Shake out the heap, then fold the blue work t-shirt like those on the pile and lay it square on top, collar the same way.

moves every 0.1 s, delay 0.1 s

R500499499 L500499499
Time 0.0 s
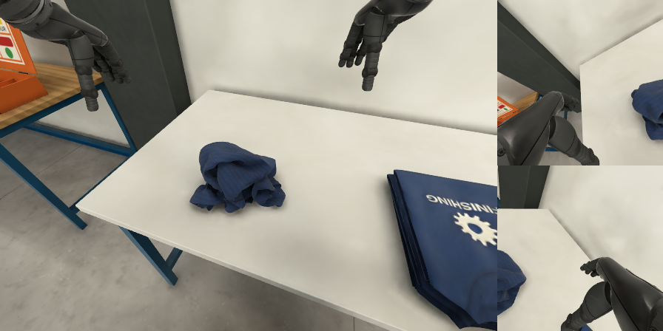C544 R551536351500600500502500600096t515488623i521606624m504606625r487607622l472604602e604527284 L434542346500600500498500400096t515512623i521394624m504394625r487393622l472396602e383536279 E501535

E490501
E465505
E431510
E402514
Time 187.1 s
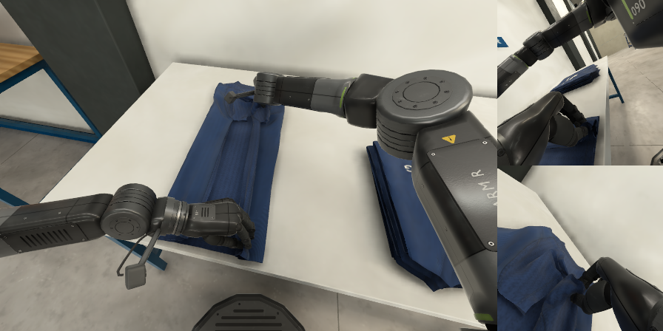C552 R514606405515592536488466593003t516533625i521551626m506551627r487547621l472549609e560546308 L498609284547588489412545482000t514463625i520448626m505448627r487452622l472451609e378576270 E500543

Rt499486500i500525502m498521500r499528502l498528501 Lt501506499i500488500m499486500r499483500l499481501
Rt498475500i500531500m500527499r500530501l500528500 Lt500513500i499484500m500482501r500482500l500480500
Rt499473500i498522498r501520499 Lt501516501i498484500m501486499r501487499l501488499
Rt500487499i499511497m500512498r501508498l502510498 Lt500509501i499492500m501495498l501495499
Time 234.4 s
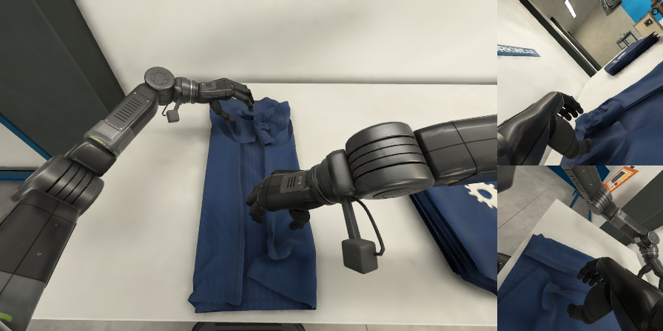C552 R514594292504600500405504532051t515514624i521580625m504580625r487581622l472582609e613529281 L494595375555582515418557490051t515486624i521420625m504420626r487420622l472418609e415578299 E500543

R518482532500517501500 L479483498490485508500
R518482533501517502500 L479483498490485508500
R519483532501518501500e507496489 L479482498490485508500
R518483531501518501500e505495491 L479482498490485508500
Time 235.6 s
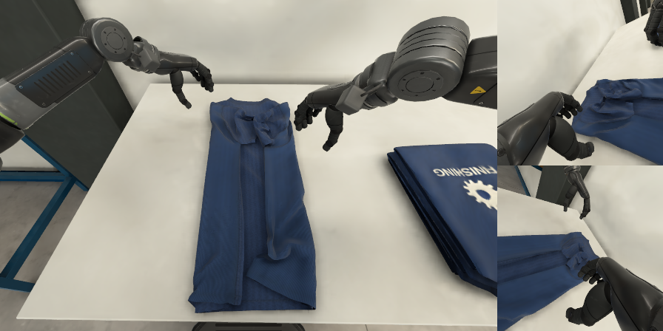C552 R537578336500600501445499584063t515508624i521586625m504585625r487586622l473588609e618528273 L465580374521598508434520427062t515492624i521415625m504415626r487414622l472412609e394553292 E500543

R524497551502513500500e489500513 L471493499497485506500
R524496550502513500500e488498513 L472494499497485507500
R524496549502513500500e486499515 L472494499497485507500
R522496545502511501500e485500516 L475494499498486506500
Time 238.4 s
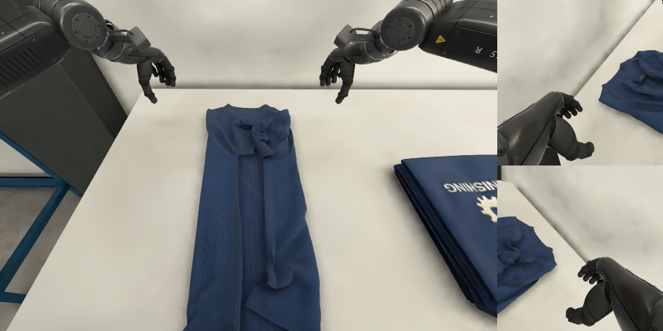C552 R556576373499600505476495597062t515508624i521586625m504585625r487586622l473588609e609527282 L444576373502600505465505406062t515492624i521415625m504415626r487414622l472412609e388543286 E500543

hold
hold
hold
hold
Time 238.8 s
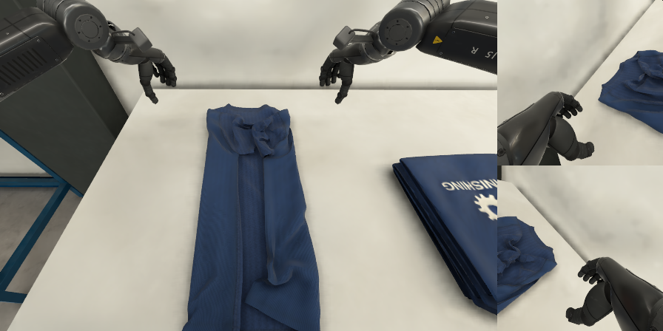C552 R556577374499600504476496597062t515508624i521586625m504585625r487586622l473588609e609528283 L444577374502600505465505406062t515492624i521415625m504415626r487414622l472412609e389543287 E500543

hold
hold
R497501502t500502500i500498500m500499500r500499500 L503502502500499500500t500498500i500501500m500501500r500501500l501502500
R494503504t500501500i500499500r500495500l500495500 L507504505t500493500i500507500m500507500r500507500l501507500
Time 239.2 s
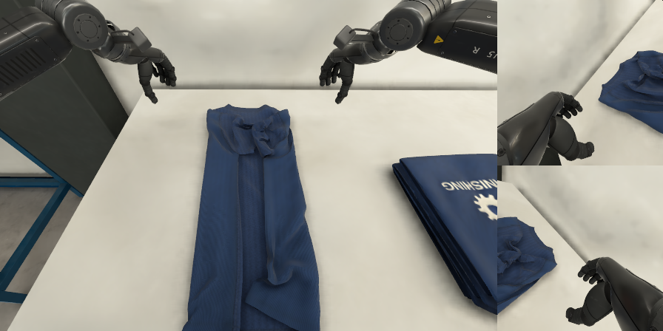C552 R556576374499600505476495597062t515508624i521586625m504585625r487586622l473588609e609528284 L444576374502600505465505406062t515492624i521415625m504415626r487414622l472412609e388543287 E500543

R489506508501501500500t500509500i500495500m500498500 L512508510501497500500t500488500i500512500m500512500r500512500l500512500
R485509512501502500500t500502500i500497500m500498500r500498500l500500499 L516512514501496500500t500497500i500501500m500501500r500506500l500505500
R480512516502503500500t500504500i500497500r500499500l500499500 L522517518501495500500t501488499i500505500m500502499r500505500l500504500
R475515518502503501500t501512499i500493500m500495500l500499500 L526520522502494500500t500498500i500504500m500504500r500503500l500503500
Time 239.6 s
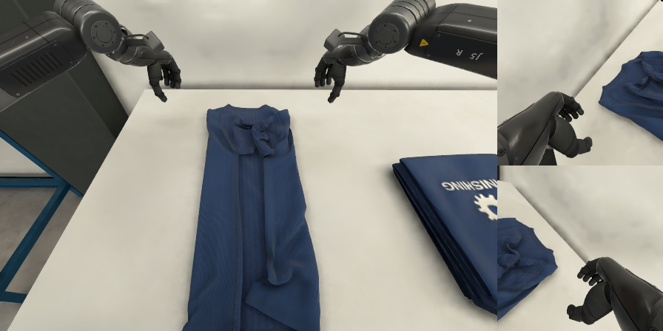C552 R552578377499600505477495597054t515513624i521582625m504583625r487581622l473584609e605528287 L448579378502600506468506405045t515483624i521423625m504423626r487424622l472422609e392544290 E500543

R473516520502503501500t500501500i500499500m500499500 L528521525502493499500t500497500m500505500l500503500
R474516520502503501500t500497500m500499500 L528521525502493499500t500502500i500501500m500501500
R474516521502503500500 L528522524502493500500t501490498i500505499m500502499
R474518520502504500500 L527523524502494500500t500499500i500501500m500502500
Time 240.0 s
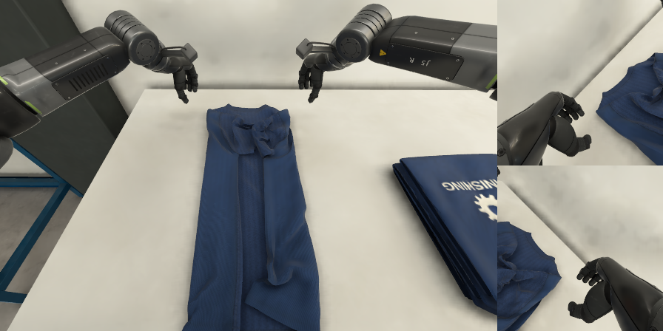C552 R542585385499600507481493598049t515516624i521579625m504581625r487581622l473583609e596531294 L458588387502600507476507403038t515479624i521427625m504426625r487426622l472425609e403548298 E500543

R476520520500504500500 L524524523500494500500t500496500i500503500m500502500
R479524519499503500500 L520525522499495500500t499505501i500498500e540509516
R483529517497502500500 L516527519498496501500
R486532514496502499500 L511527516497497501500i500498500
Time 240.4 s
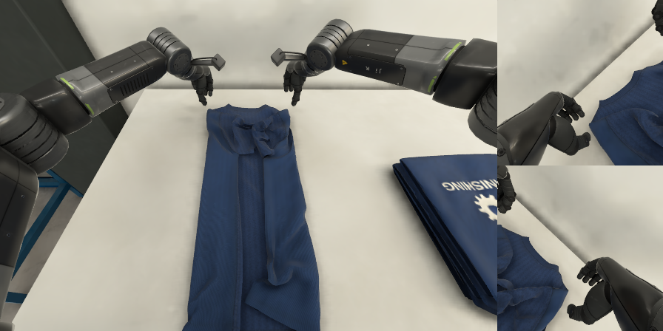C552 R533593393499600507486493599052t515514624i521580625m504581625r487581622l473583609e583536301 L468598397501600507484507401032t515476624i521429625m504427625r487427622l472425609e417552304 E500543

R491531510496502499500 L507524511496497501500t500501500
R494527506497502499500 L504520507496498500500
R498521503498501500500 L502514503
R499513501 L500509500499500500500
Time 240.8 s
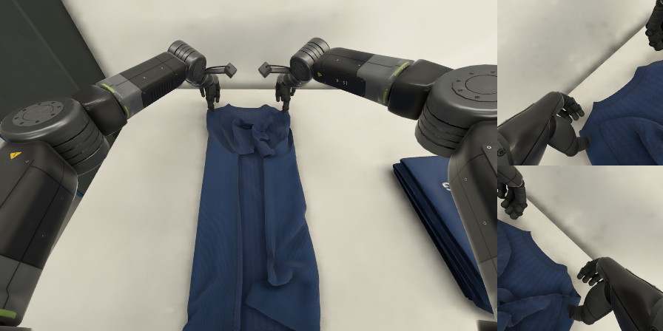C552 R529606397500600501488499599052t515514624i521580625m504581625r487581622l473583609e573544305 L471608402500600501488502401036t515479624i521427625m504427625r487427622l472425609e430556307 E500543

R500506499 L500503498
R500501498500500500500
hold
hold
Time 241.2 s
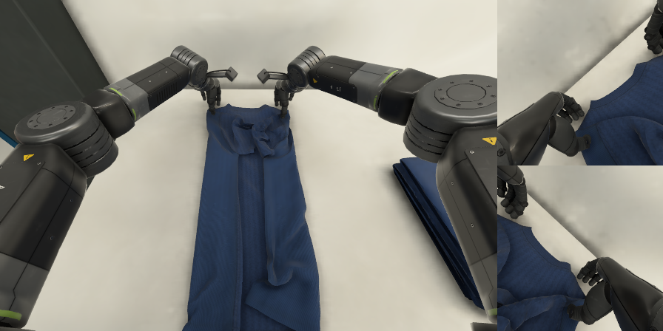C552 R529610398500600500488500599052t515514624i521580625m504581625r487581622l473583609e571547306 L471610402500600500488500401036t515479624i521427625m504427625r487427622l472425609e432557307 E500543

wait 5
R500501499 L499500498
R500504499 L499502498
R500506498 L500504498
R500504498 L500504499
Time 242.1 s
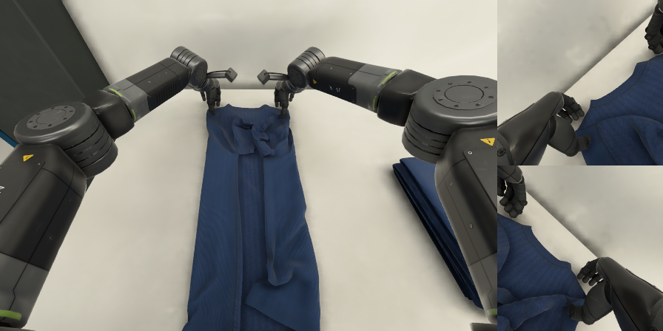C552 R529611398500600500488500599052t515514624i521580625m504581625r487581622l473583609e571548306 L471611402500600501488501401036t515479624i521427625m504427625r487427622l472425609e431557307 E500543

R500502499 L500503499
R500502499 L500502498
R500502499 L500502498
R500502499
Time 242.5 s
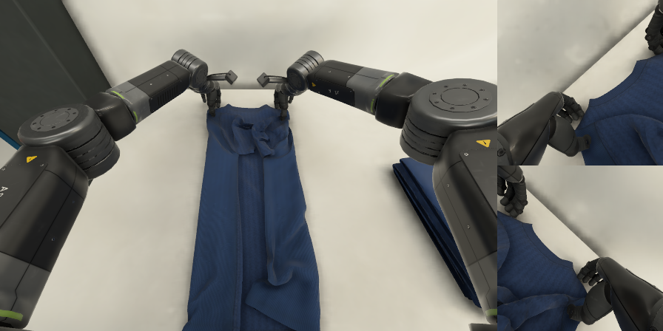C552 R529612398500600500488500599052t515514624i521580625m504581625r487581622l473583609e571548306 L471612402500600500488501401036t515479624i521427625m504427625r487427622l472425609e432558307 E500543

R500502499 L500502499
Rt500499500
L500502499t501501501
R500503498
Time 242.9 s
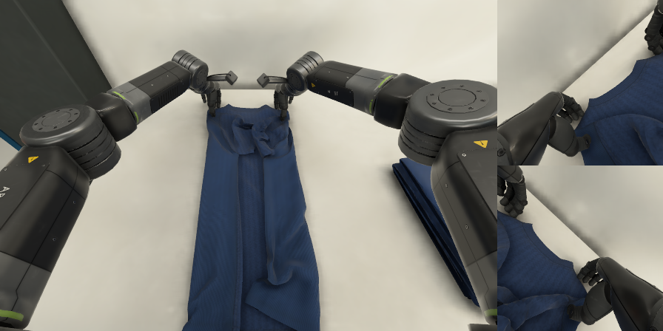C552 R529612399500600500488500599052t515513624i521580625m504581625r487581622l473583609e570549307 L471613403500600500488500401036t514478624i521427625m504427625r487427622l472425609e432559308 E500543

Lt501501501
L500503499
Rt500499501
Lt501502500
hold
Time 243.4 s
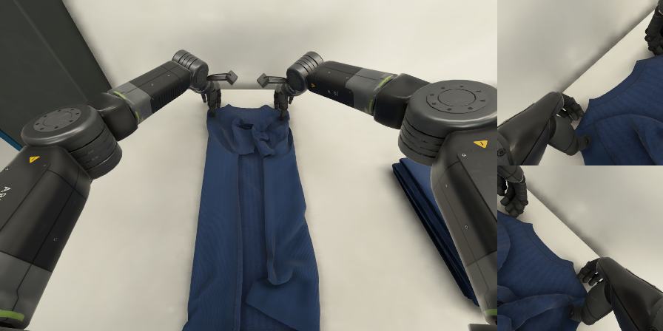C552 R528613399500600500488500599052t515514624i521580625m504581625r487581622l473583609e570549307 L471613403500600500488500401036t514478625i521427625m504427625r487427622l472425609e433559308 E500543

Rt500502500i500497500m500497500r500497500l500498500 L499503498500500500500t501497500i500502500m500502500r500503500l500503500
Rt500505500i500495500m500495500r500495500l500495500 Lt501495500i500504500m500505500r500505500l500505500
R500502499m500495500r500495500 Li500504500r500505500l500505500
Ri500496500m500495500r500495500l500495500 L500502500t500495500i500504500m500505500r500505500l500505500
Rt500505500i500496500m500495500r500495500l500495500 L500502500t500495500i500504500m500505500r500505500l500505500
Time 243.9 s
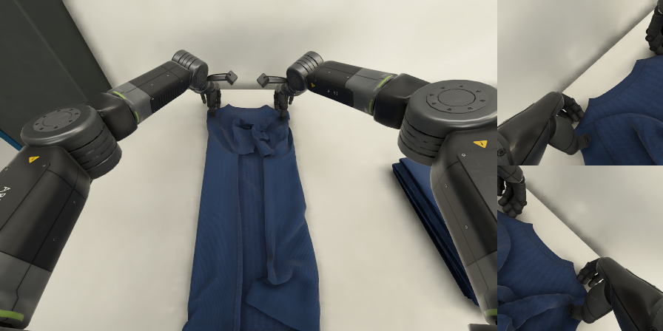C552 R528612399500600500488500599046t515515625i521576625m504576625r487577622l473578609e570549307 L471613403500600500488500401030t515476624i521431625m504432625r487431622l472429609e432559308 E500543

Ri500496500m500495500r500495500l500495500 Lt500495500i500504500m500505500r500505500l500505500
Rt501506500i500496501m500495500r500495500l500495500 Lt501495500i500504500m500505500r500505500l500505500
Rt501506500i500496501m500495500r500495500l500495500 Lt501494500i500504500m500505500r500505500l500505500
Rt501507500i500495500m500495500r500495500l500495500 Lt501494500i500504500m500505500r500505500l500505500
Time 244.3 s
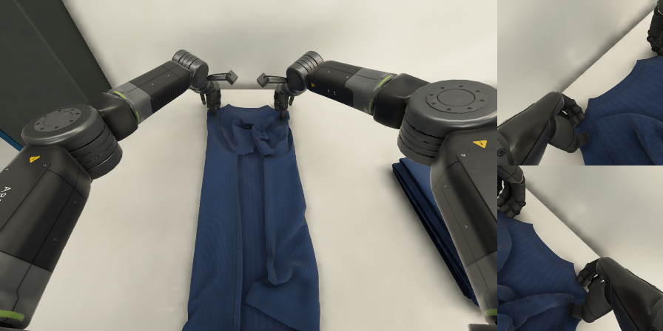C552 R528612399500600500488500599039t514517625i521571625m504570625r487570622l473572609e570549307 L471613403500600500488500401021t514472625i521435625m504438625r487437622l472436609e433559308 E500543

Rt500507500i500492500m500495500r500495500l500495500 Lt501494500i500504500m500505500r500505500l500505500
Rt500508500i500493500m500495500r500495500l500495500 Lt500493499i500505500m500505500r500505500l500505500
Rt500509500i500493500m500494500r500495500l500495500 Lt500493499i500505500m500505500r500506500l500506500
Rt501509499i500492499m500494499r500495500l500495500 Lt500493499i500505500m500505500r500506500l501506500
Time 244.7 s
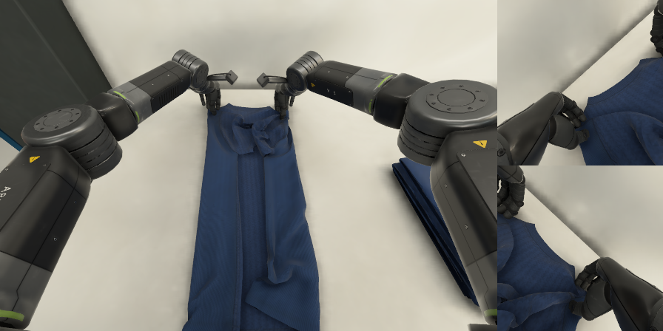C552 R528612399500600500488500599027t514522625i521564626m504564626r487564622l472566609e570549307 L471613403500600500488500401010t515467625i521441625m504444625r487444622l472442609e433559308 E500543

R501502499t501510499i500493499m500494499r500495500l500495500 Lt500499500i500505500m500506500r500506500l501506500
Rt501504499i500493500m500494500r500495500l500495500 Li500505500m500506500r500506500l500505500
Ri500494500r500495500l500495500 Li500506500m500506500
Ri500493499m500494500r500494500l500495500 L499502499i500506499m500504499
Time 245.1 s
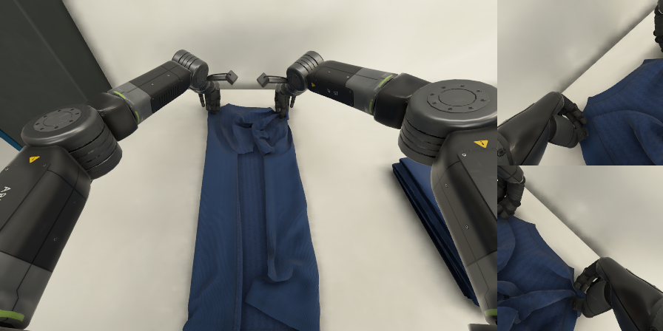C552 R528612399500600500488500599015t515527625i521556626m504558626r487558622l472559609e570549307 L471613403500600500488500401002t515465625i521446626m504450626r487451622l472450610e433559308 E500543

Ri500492498m500493499r500494500l500494500 Lt500497499i500503499
Rm500493499r500494500l500494500 Lt501485495i499506497m500505497
Rm500493499r500494499l501495500 Lt502475491i499510496m501508496
Rt500511498m501497499 Lt504469486i498513494m501509495
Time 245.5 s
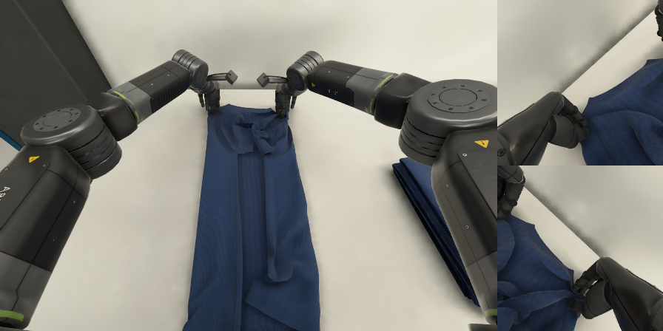C552 R528612398500600500488500599010t515526625i521550625m504552626r487551622l472552610e570549307 L471613403500600500488500401000t515464624i521452624m504452626r487453622l472451609e433559308 E500543

Rt502523494i499491496m501495497 Lt503472487
Rt503533488i498485493m501493495 Lt503472487i497512494
R501502499t503532487i497484492m500492495
hold
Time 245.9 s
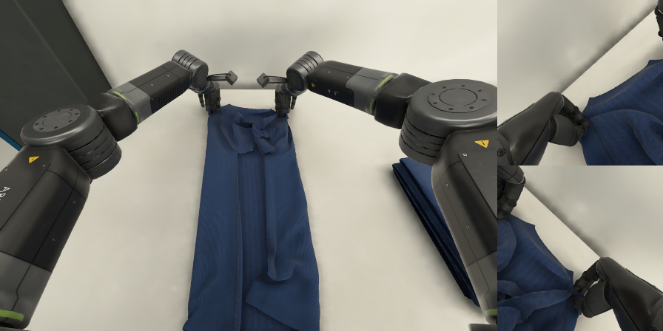C552 R528612398500600500488500599003t515531624i521548625m504549625r487547622l473549609e570549307 L471613403500600500488500401000t515458623i523453624m502452626r487453622l472451609e432559308 E500543

Rt504531488m501492496 L499502499i498515493
Rm502492496
Ri496483492m502491496
R501503499t503531487
Rt503532487m502490496 L499503499
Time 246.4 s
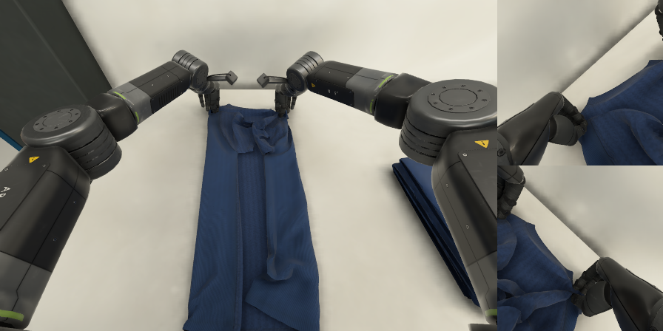C552 R528612398500600500488500599002t515532624i523549625m503549625r487547622l473549609e570549307 L471613403500600500488500401000t514458623i520451625m502452626r487453622l472451609e432559308 E500543

hold
hold
Rt504533486m503491495
R501503499
hold
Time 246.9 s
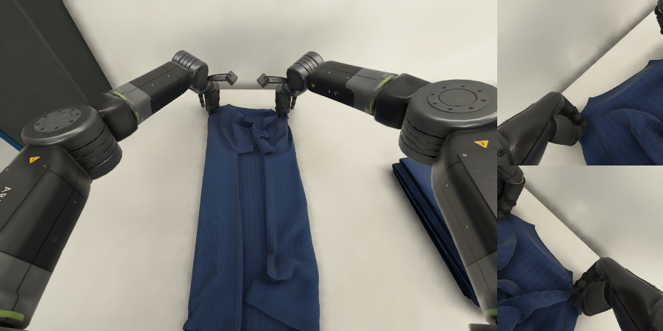C552 R528612399500600500488500599001t515532625i522548625m503548626r487547621l473549609e570549307 L471613403500600501488501401000t514458623i520451625m502452626r487453622l472451609e433559308 E500543

hold
R500502499 L499502499
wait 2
R501498499501500500500 L499498498
R501494498502500500500 L499493497502500500500
R501486498504500500500 L499485496504500500500
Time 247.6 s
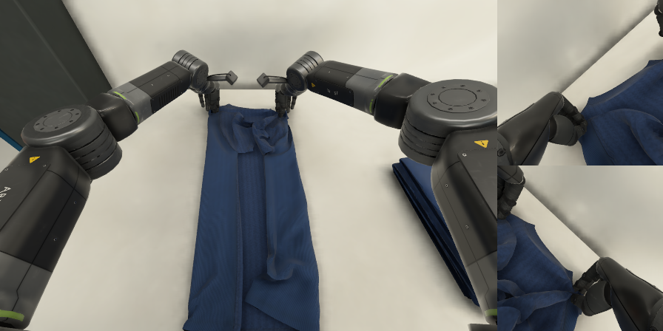C552 R528612399500600500488500599001t515532625i522548625m505548626r487547621l473549609e570549307 L471613403500600500488500401000t514458623i520451625m502452626r487453622l472451609e432559308 E500543

R501480497505500500500 L500478496505500500500m503510495
R500479497505500500500 L500478495505500500500
R500485497504500500500 L500484496
R500492498 L499492498502500500500
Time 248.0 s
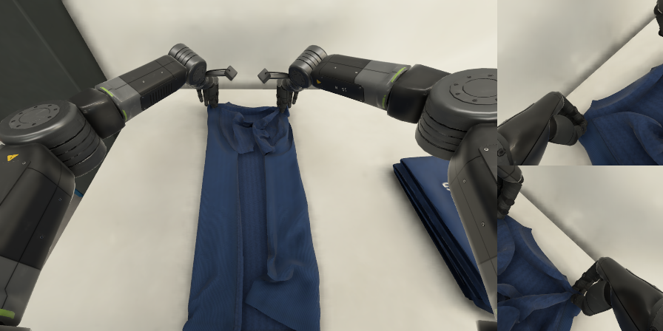C552 R529606398500600506489494599001t516533625i522548625m505548626r487547621l473549609e575544305 L471606401500600506488506401000t514457623i520451625m502451626r487453622l472451609e426556306 E500543

hold
L500499499
R500499499
hold
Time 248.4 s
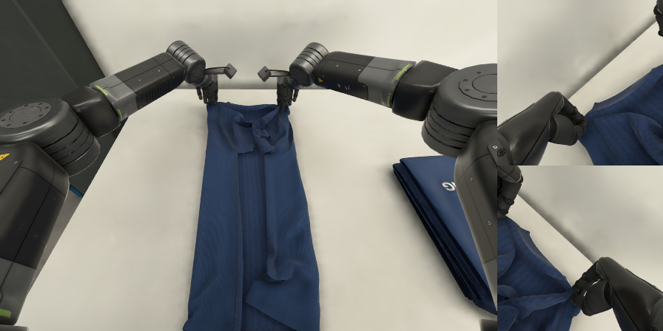C552 R529604398500600508488492599001t516533625i522548625m505548626r487547621l473549609e575543305 L471604401500600508488508401000t514457623i520451625m502451626r487453622l472451609e425555306 E500543

R500498498 L500497497
R500495496501499501500 L500495496
R501491494502499501500 L500490494501500500500
R501486491 L500485491502500499500
